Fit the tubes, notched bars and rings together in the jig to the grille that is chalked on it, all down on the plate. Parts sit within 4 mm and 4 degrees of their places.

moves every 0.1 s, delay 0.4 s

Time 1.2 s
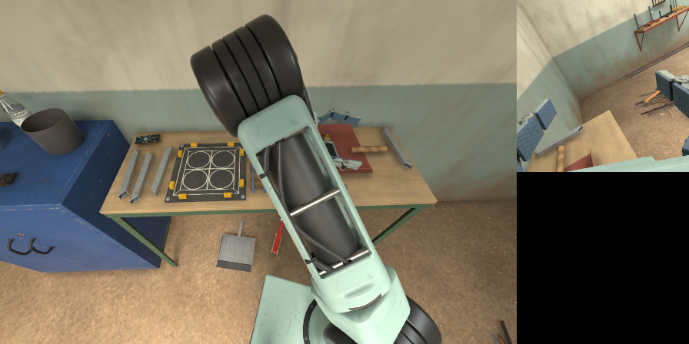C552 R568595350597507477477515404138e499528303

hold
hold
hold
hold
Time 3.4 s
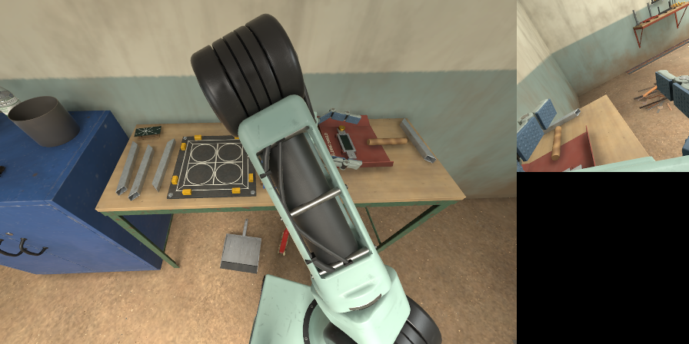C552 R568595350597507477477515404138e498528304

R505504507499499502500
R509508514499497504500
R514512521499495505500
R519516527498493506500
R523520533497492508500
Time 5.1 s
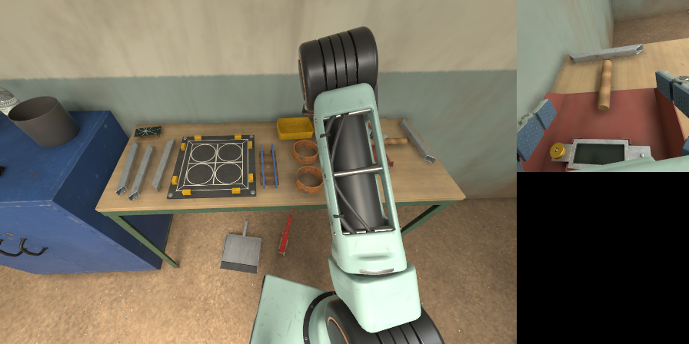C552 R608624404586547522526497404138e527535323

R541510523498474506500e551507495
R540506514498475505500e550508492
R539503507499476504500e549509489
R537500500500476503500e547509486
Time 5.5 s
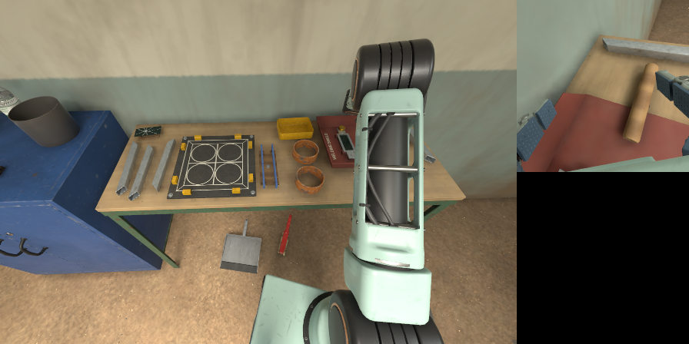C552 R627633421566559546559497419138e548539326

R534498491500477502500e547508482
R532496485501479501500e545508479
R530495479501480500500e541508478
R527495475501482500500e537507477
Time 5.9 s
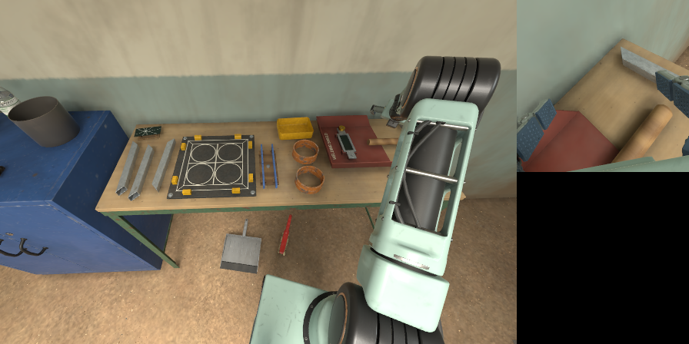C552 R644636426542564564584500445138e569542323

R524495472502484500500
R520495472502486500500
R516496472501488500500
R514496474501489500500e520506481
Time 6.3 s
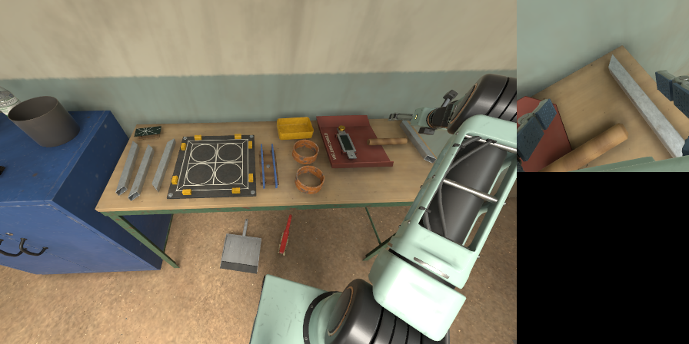C552 R656635419522564573596501471138e588546314

R512496477501491500500e518505481
R509497481501494500500e512503487
R505498487501496500500
R503499492500497500500
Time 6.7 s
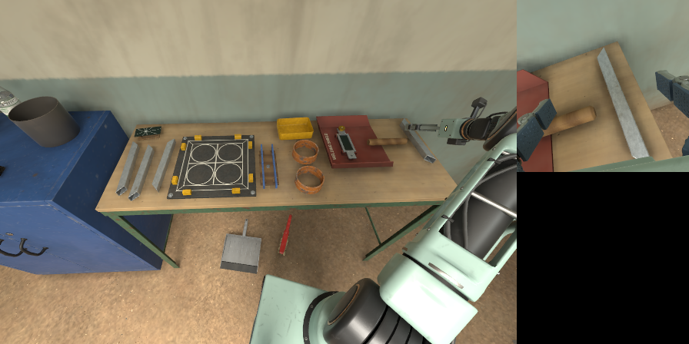C552 R666633405504563578600501495138e599549305

R502500496500499500500
hold
hold
R499505507500500500460
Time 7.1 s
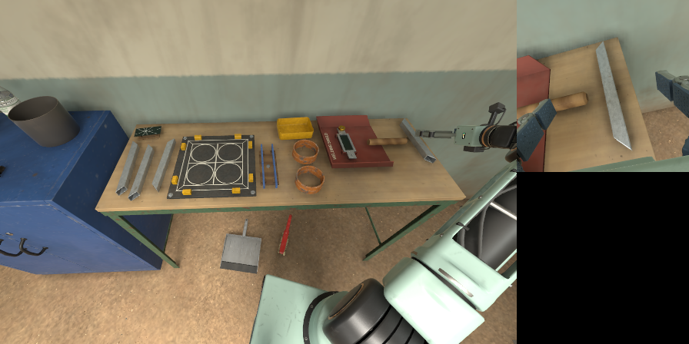C552 R669631398497562579600500504138e605550299

R499510512500500500460
R500514515500500500460
R501513515500500499460
R500512515500500499460
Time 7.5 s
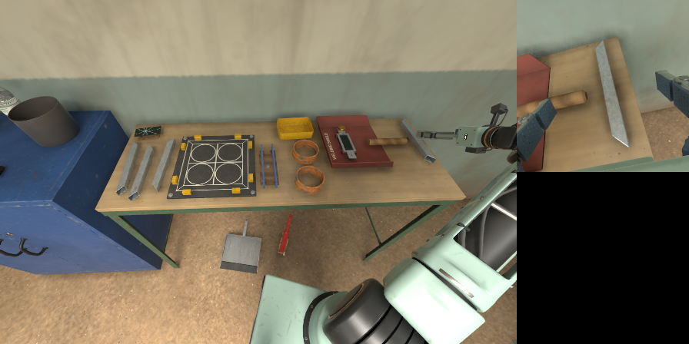C552 R669631397497562579600500504138e606550299

R499512515501500500460
R500513515501500500460
R500514514
R500515512
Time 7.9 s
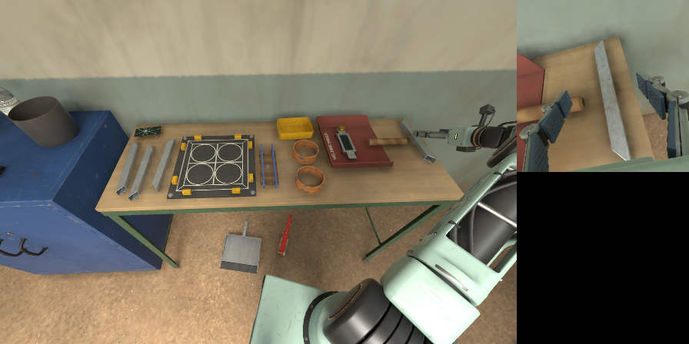C552 R669637404497562578600500505091e606557302

R500517510
R500518507
R500516503
R500509500
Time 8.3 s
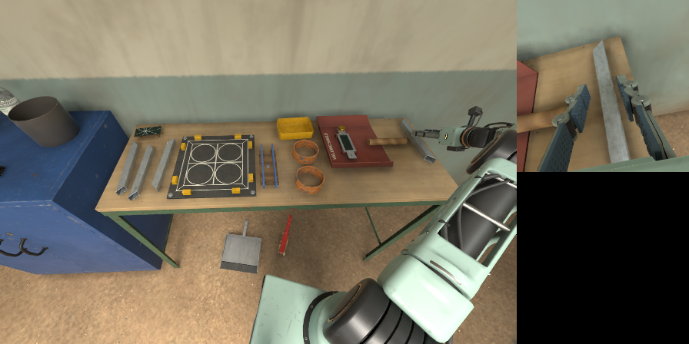C552 R669643410496561579600500505043e607566306

hold
R500500500
R500500500500500500472
hold
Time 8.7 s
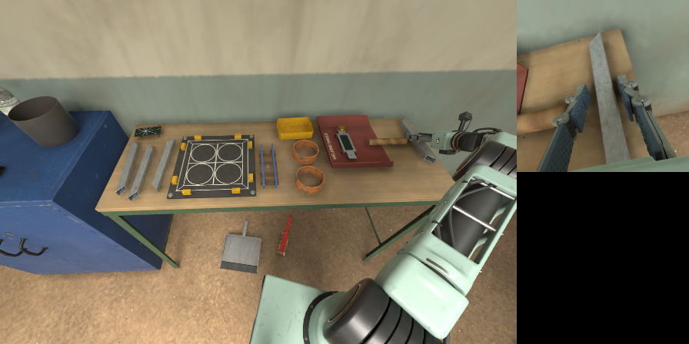C552 R669650412496561579600500505043e607574308

R500500500
hold
hold
hold
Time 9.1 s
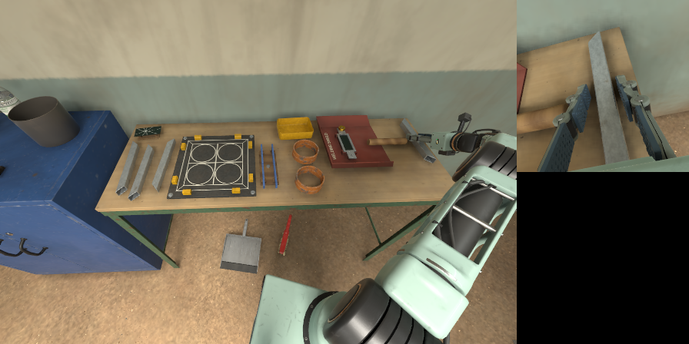C552 R669650412497561579600500505038e607574308

hold
hold
R500490498
R500479496
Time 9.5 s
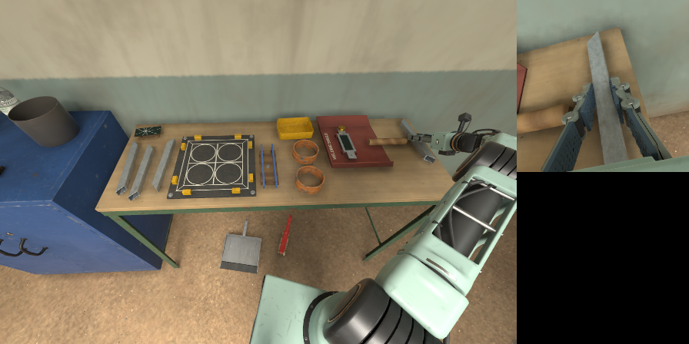C552 R670650412497561579600500505025e607574308

R500465491
R494461488500499500500
R478467490500495500500
R459479496499491500500e490465493
R449490500499489500500e489471496
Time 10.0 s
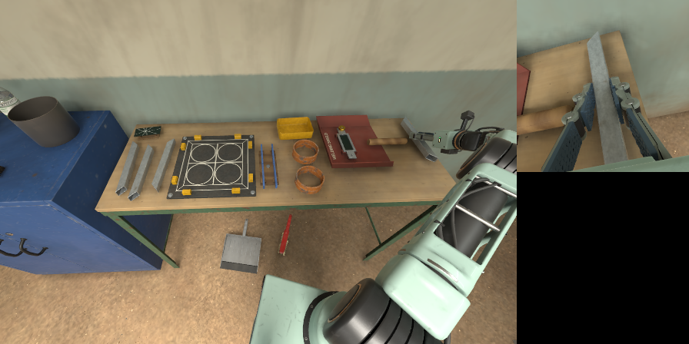C552 R669646412497561579600500504025e607570307

R447495501500488500500
R446498502500488501500
R445499502500488501500
R446499501500488500500
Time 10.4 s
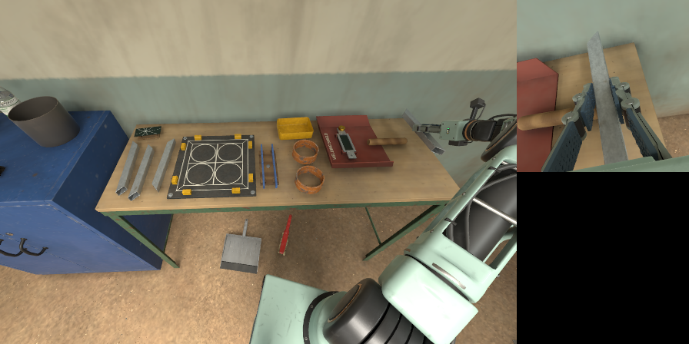C552 R660633408492561578599499511025e603553304

R445500501500488500500
R447500502500489500500
R447499502500488501500
R447499501500488501500
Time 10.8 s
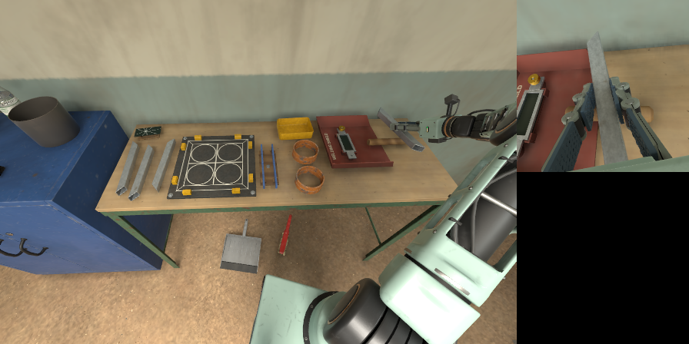C552 R636632409478561576596499528025e597544304

R447500501500489500500
R447500501500489500500
R447500501500488500500e490496505
R447500501500488500500e490497505
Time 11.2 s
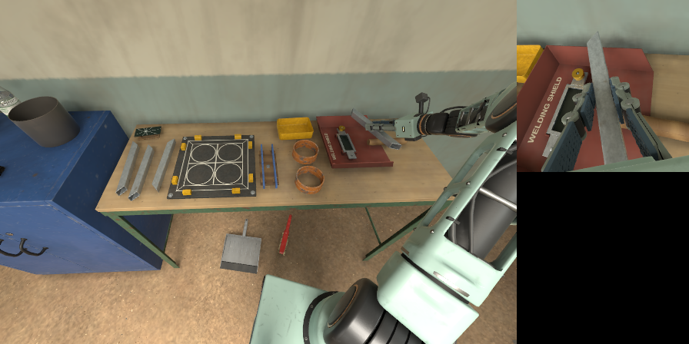C552 R612632410465561571590499545025e592539305

R448500501500489501500
R446499501500489501500
R447499501500489500500
R447500501500488500500
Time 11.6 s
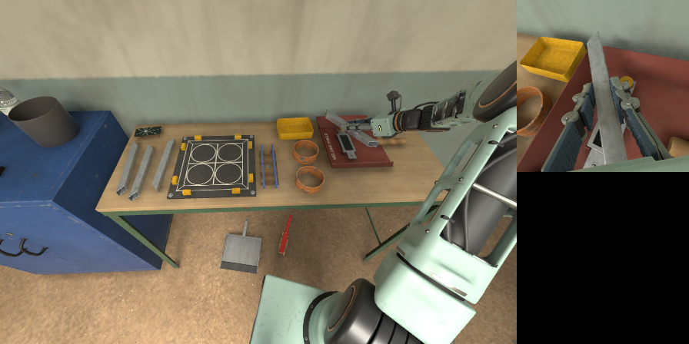C552 R589632411453561564580499560025e586536307

R447500501500488500500
R447500501500489500500
R448499501500489500500
R447500501500489501500
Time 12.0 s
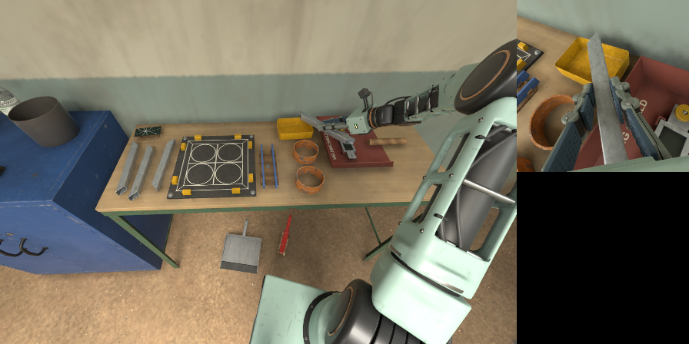C552 R565632412443561555569499572025e580534311

R447500501500489501500
R447500500500489500500
R447499500500489500500
R447499501500489500500
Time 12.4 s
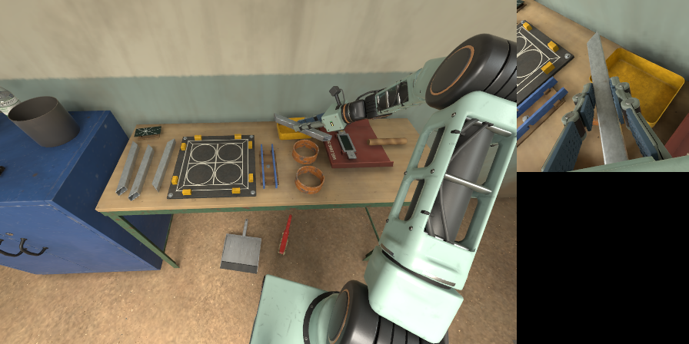C552 R541633413434562544555499584025e572535316

R448500501501489500500
R448500501501489501500
R447500501500489501500e479516514
R448499501500489500500e477517513
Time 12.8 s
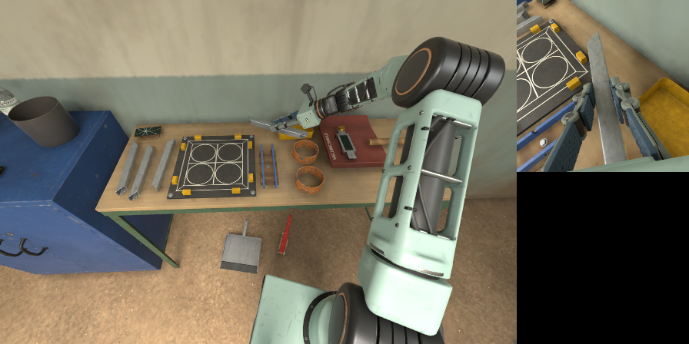C552 R518633414428562531540500592025e563538322

R447499501501489500500
R447500500501489500500
R449501500500490501500
R455506501500491501500
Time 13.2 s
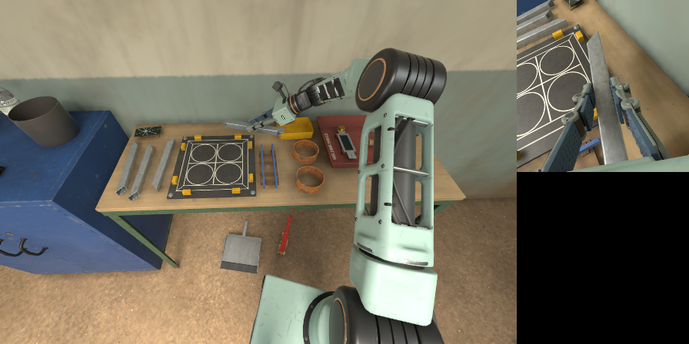C552 R495633415423561518523500597025e553544328

R464513501500493501500
R479516500501496501500
R493516500
R499508500
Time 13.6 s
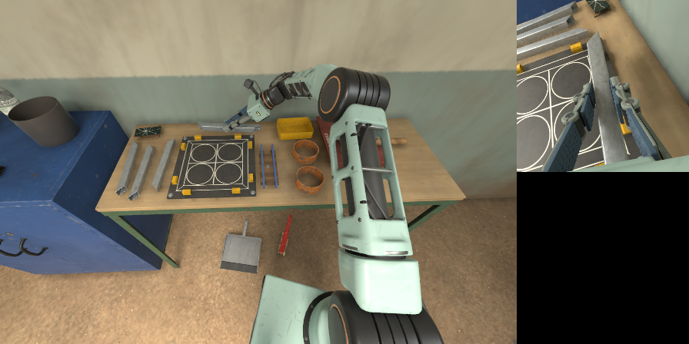C552 R471633416421562505506500600025e540554334

R500503500500500500500
hold
hold
hold
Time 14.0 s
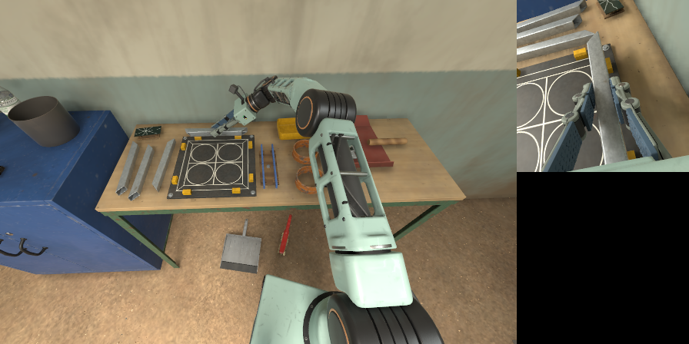C552 R461640416421561499499499600025e533564338

hold
R501498500
hold
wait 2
R501500499
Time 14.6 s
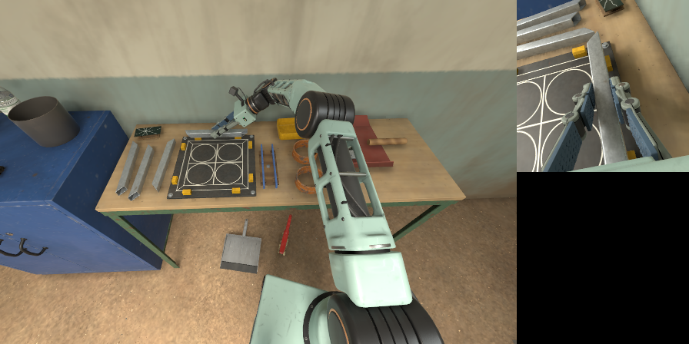C552 R461641416421561499499499600025e533565338

R502501497499500500500
R502502497
R501503499
R500504500
R500504499
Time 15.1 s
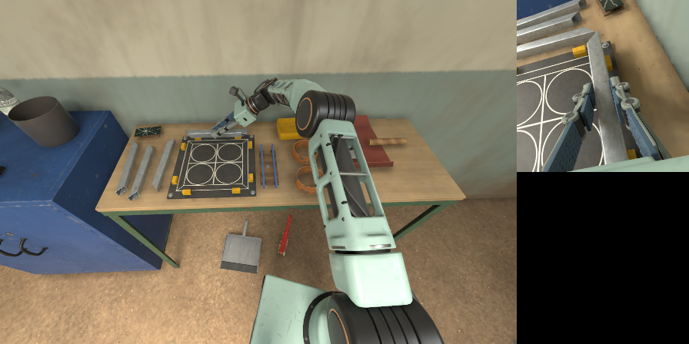C552 R461641416421561499499500600025e533565338

R500504498
R500504498
R500505498
R500505498
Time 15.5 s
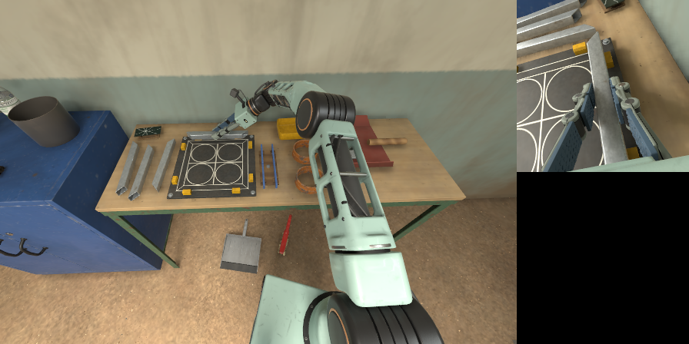C552 R461643416421561499499500600025e533565338

R500505499
R501505501
R500504501
R500504501
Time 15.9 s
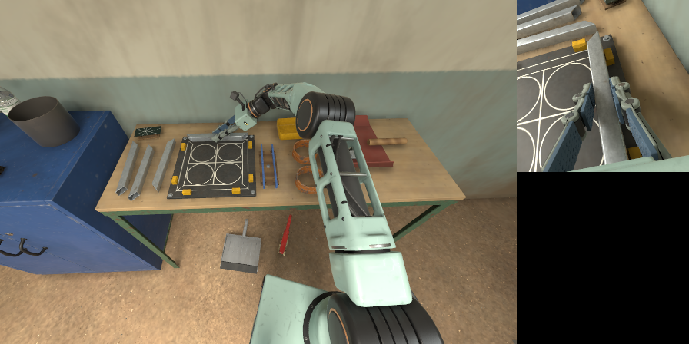C552 R461645415421561499499500600025e534566338

R500503501
hold
R501500501
hold
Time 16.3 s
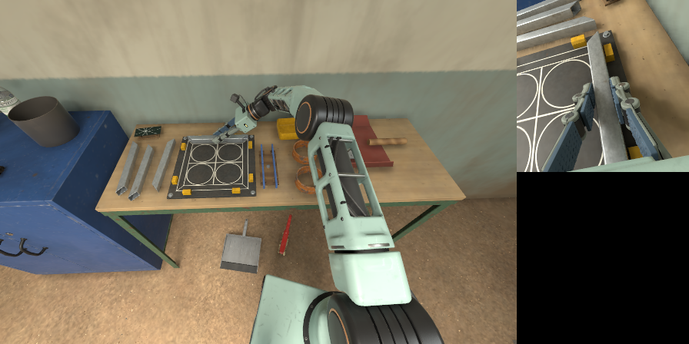C552 R461647415421561498498501600025e533568338

hold
R501501501500500500514
hold
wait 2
R499495499
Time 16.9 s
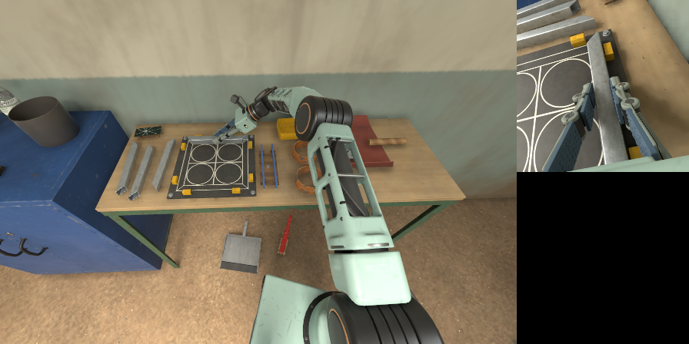C552 R461648415421561498498501600025e533568339

R499486500
R502474500
R505464500
R498464496500504500503e506466490
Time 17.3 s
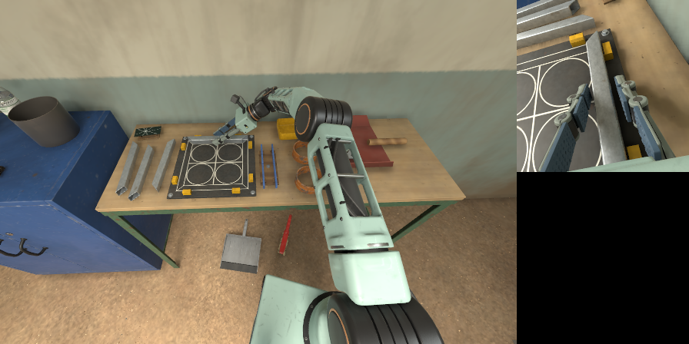C552 R461648415421561498498501600039e533569339

R483475488500511500500
R472487481500515501503
R468495479500517501500
R466499479500518500500
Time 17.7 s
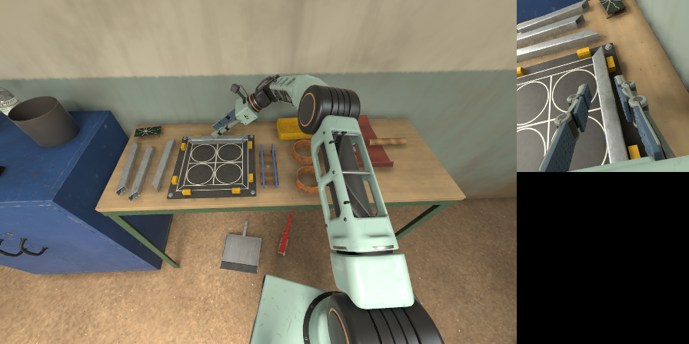C552 R462636415421561499499500600039e534562337

R465501478500518500500
R470501481500515500504
R479501487500511500500
R484501490500509500500
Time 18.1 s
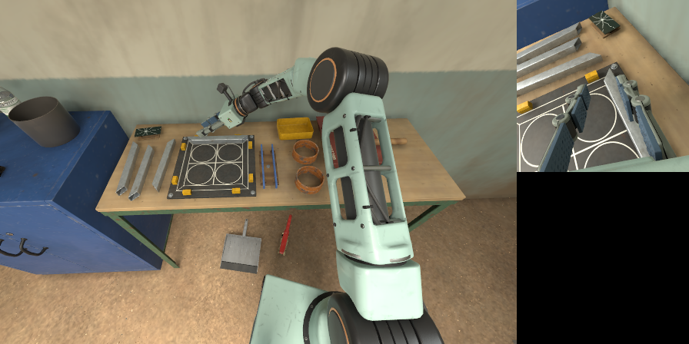C552 R450631407422560518523500597043e534543329

R485504490499508500500e520514510
R484505488499507500500e538534521
R485503489499508500500e547556528
R486497491500508500500e533553523
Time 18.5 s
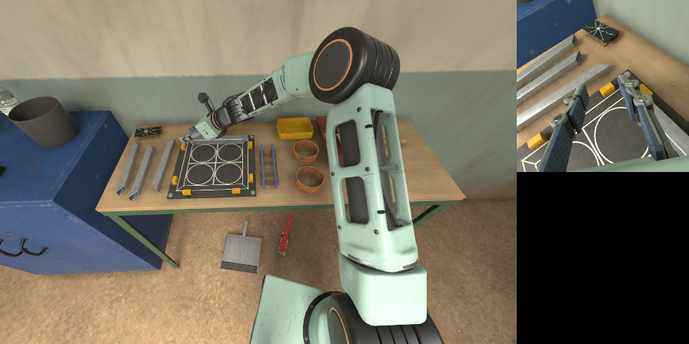C552 R437631400428560534543500590047e533536324

R485494494501509501500e510534513
R483497491501509501503
R477500486501511501500
R470500482501515501505
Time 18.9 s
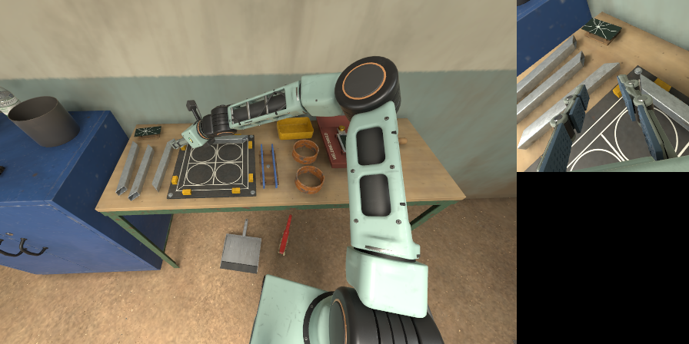C552 R430633395433561542553501585047e547550332

R465501478500518500500
R464501477500518500500e445511500
R466501478501518500500e442511495
R466501479501518500504e438508489
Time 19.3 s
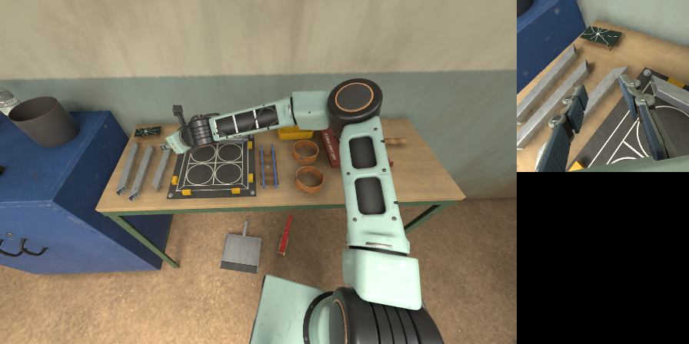C552 R423631392438560551564500577050e546561337

R466501478501518500500e436508483
R466500478501518500500e436511478
R466500478501518500500e434513471
R467501478501518500503e435514464
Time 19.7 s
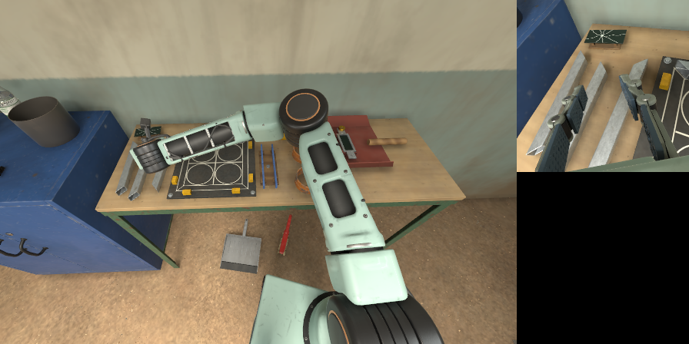C552 R406631381456559568584501554054e524566337

R470505479501516500500e442519462
R474511482501513500500
R484514489501508500500
R493515495501503500500
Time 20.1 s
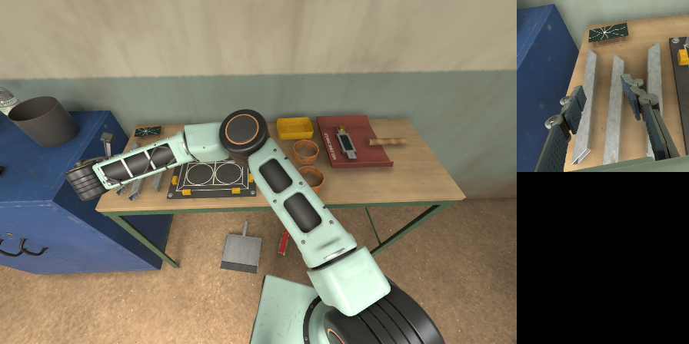C552 R390631372476558578596501529058e495571328

R499511500
hold
R500500501500500500500
hold
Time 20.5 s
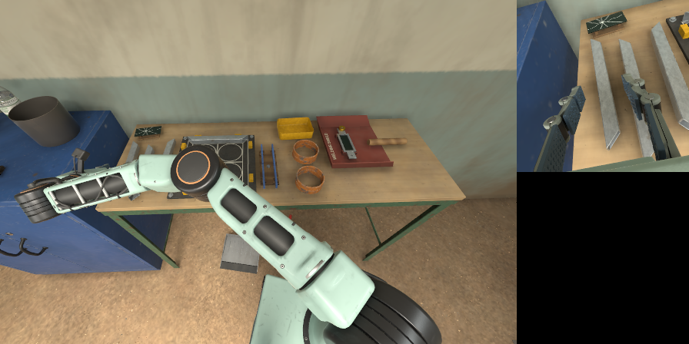C552 R381636366491558581599500512059e474579313

hold
R499503507500500500484
R498505515
R496509524
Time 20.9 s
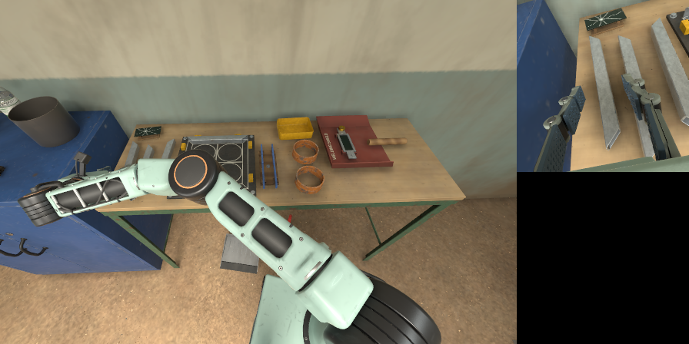C552 R381638366491557581599500511059e473581312

R495510528501499501500
R495514526
R496518521
R497517512e496517495
